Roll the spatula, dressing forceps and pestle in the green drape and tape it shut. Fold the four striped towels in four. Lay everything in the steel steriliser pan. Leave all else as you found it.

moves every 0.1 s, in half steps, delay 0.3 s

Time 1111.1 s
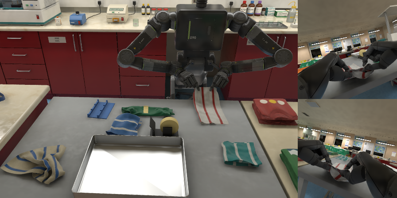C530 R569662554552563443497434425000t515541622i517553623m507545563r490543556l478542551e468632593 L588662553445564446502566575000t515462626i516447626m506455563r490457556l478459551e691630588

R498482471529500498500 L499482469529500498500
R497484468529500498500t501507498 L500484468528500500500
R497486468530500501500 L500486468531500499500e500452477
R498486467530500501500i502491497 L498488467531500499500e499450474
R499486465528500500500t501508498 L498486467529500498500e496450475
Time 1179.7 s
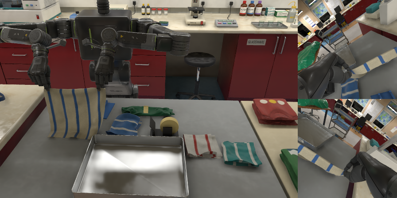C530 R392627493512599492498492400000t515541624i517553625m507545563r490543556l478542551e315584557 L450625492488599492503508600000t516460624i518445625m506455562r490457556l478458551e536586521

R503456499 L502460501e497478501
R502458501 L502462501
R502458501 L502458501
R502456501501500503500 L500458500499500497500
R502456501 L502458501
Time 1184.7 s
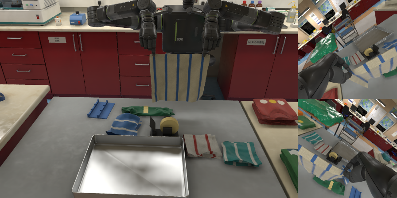C530 R513599526509599493498493400000t515541624i517553625m507545563r490543556l478542551e442572589 L571599524490599493504507600000t516460624i518445625m506455562r490457556l478458551e656572555

B494521500
B496514500
hold
hold
hold
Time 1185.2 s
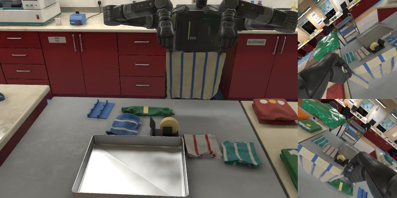C530 R528599530509599493498493400000t515541624i517553625m507545563r490543556l478542551e455572592 L586599528490599493504507600000t516460624i518445625m506455562r490457556l478458551e668572559

hold
hold
hold
hold
hold
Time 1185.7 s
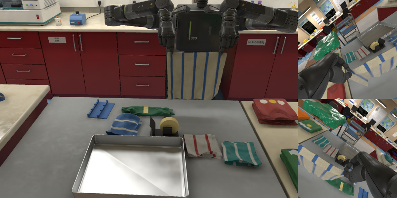C530 R529599530509599493498493400000t515541624i517553625m507545563r490543556l478542551e456572593 L586599528491599494504507600000t516460624i518445625m506455562r490457556l478458551e670572559

hold
hold
hold
hold
hold
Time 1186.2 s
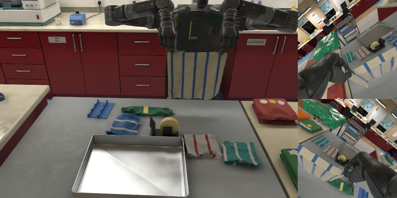C530 R529599530509599493498493400000t515541624i517553625m507545563r490543556l478542551e456572593 L587599528491599494504507600000t516460624i518445625m506455562r490457556l478458551e670572559

hold
hold
hold
hold
hold
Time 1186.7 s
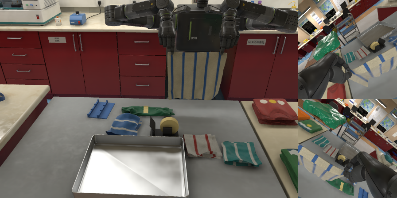C530 R529599530509599493498493400000t515541624i517553625m507545563r490543556l478542551e456572593 L587599528491599494504507600000t516460624i518445625m506455562r490457556l478458551e670572559

hold
hold
hold
hold
hold
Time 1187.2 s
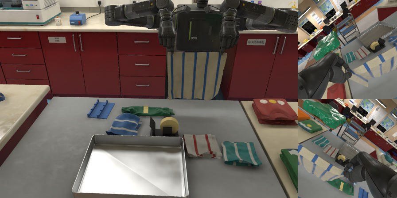C530 R529599530509599493498493400000t515541624i517553625m507545563r490543556l478542551e456572593 L587599528491599494504507600000t516460624i518445625m506455562r490457556l478458551e670572559

hold
hold
hold
hold
hold
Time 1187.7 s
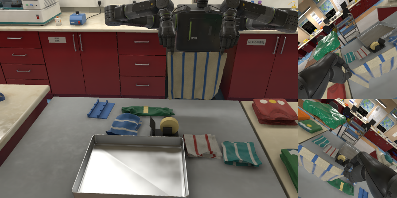C530 R529599530509599493498493400000t515541624i517553625m507545563r490543556l478542551e456572593 L587599528491599494504507600000t516460624i518445625m506455562r490457556l478458551e670572559

hold
hold
hold
hold
R507498495 L507498495
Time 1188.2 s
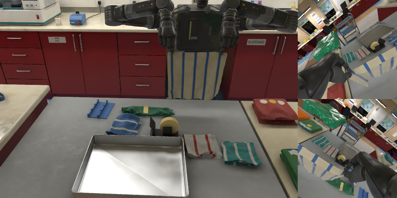C530 R529599530509599493498493400000t515541624i517553625m507545563r490543556l478542551e456572593 L587599528491599494504507600000t516460624i518445625m506455562r490457556l478458551e670572559

R512498486 L512498486
R518498476 L519498474
R523498467 L524498466
R529498454 L529498457
R533498447 L533500450
R535500444 L535500444
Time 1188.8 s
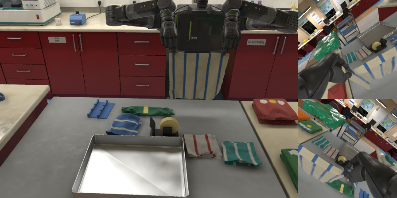C530 R531599527509599493498493400000t515541624i517553625m507545563r490543556l478542551e458572590 L589599525491599494504507600000t516460624i518445625m506455562r490457556l478458551e671573560

R533500443 L533500443498498499500
R530500444 L531498442
R528500443e538490466 L530500444
R527500442e540490467 L528500443
R527498442e543496465 L527500442
